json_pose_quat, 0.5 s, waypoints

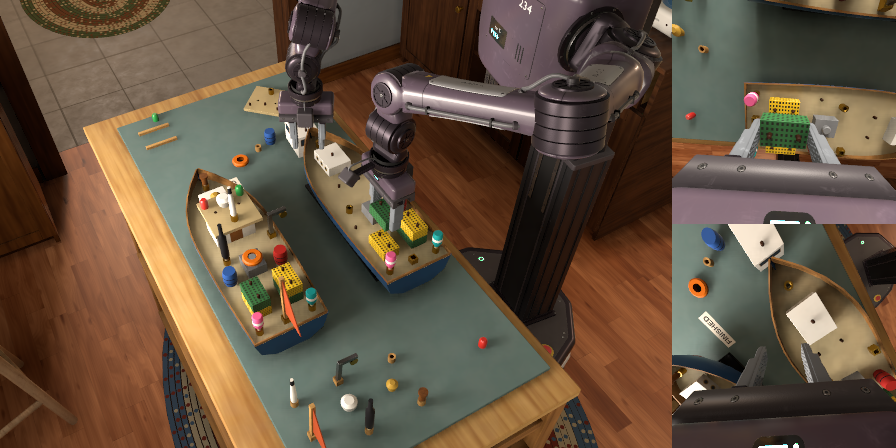R 514 -117 166, 0 0 -100, -91 41 0, 45. L 456 152 189, 0 0 -100, 13 -99 0, 57. Base. Camera 853 929 1135, -24 -62 -75, -93 37 -1
{"right": {"position": [0.514, -0.117, 0.166], "rotation": [0.000, 0.543, -0.840, 0.000], "gripper": 0.045}, "left": {"position": [0.456, 0.152, 0.189], "rotation": [0.001, 0.998, 0.066, 0.000], "gripper": 0.057}, "base": [0.000, 0.000, 0.000]}

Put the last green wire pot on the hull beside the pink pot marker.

{"right": {"position": [0.572, -0.194, 0.125], "rotation": [-0.003, 0.647, -0.762, 0.000], "gripper": 0.054}, "left": {"position": [0.455, 0.152, 0.164], "gripper": 0.048}}
